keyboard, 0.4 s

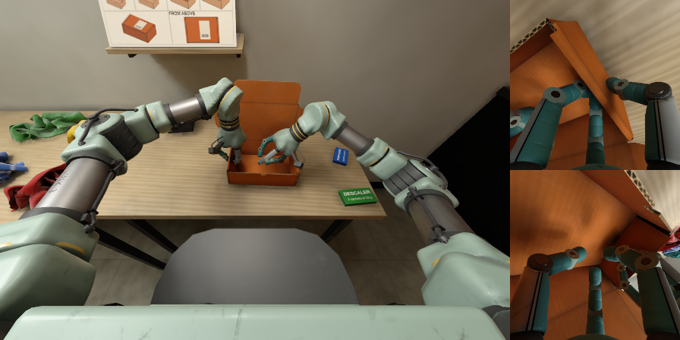R 31 457 431, -65 76 2, -76 -65 3, 26, tips 0 -21 147, 18 10 147, -17 10 147. L -75 462 436, 1 100 0, -100 1 3, 6, tips 0 23 143, 4 -1 141, -5 -1 142. Base. Head 0 50. Camera 518, 0 77 64, 100 0 0

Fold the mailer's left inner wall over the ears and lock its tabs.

L> a2 f1 z18 thumb 0 -1 0 index -1 1 -1 middle 1 0 -1
